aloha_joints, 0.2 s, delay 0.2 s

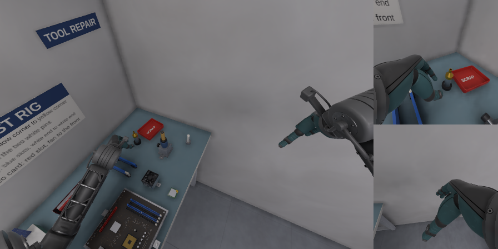R joints 83 22 -63 86 -126 91 -104, 637 -37 1162, -1 29 -96, 96 -26 -9, 96, tips 15 -12 123, 21 106 124, 4 106 125, -13 107 122. L joints -22 17 28 126 -4 -71 86, 407 541 890, 57 -2 -82, -5 -100 -1, 16, tips 15 -25 124, 15 -70 125, 7 -43 73, -10 -40 65. Torso joints 364. Base. Camera 223 47 1526, 53 40 -75, 60 -80 0
[-0.381, 0.289, 0.491, 2.191, -0.066, -1.232, 1.505, 0.17, 0.015, -0.025, 0.124, 0.015, -0.070, 0.125, 0.007, -0.043, 0.073, -0.010, -0.040, 0.065, 1.451, 0.389, -1.091, 1.502, -2.198, 1.592, -1.821, 1.00, 0.015, -0.012, 0.123, 0.021, 0.106, 0.124, 0.004, 0.106, 0.125, -0.013, 0.107, 0.122, 0.364, 0.000, 0.000, 0.000]

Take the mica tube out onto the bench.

[-0.277, 0.297, 0.336, 2.324, -0.132, -1.437, 1.504, 0.18, 0.015, -0.024, 0.125, 0.016, -0.069, 0.126, 0.006, -0.043, 0.075, -0.010, -0.040, 0.067, 1.452, 0.388, -1.091, 1.501, -2.198, 1.592, -1.821, 1.00, 0.015, -0.012, 0.123, 0.021, 0.106, 0.124, 0.004, 0.106, 0.125, -0.013, 0.107, 0.122, 0.364, 0.000, 0.000, 0.000]
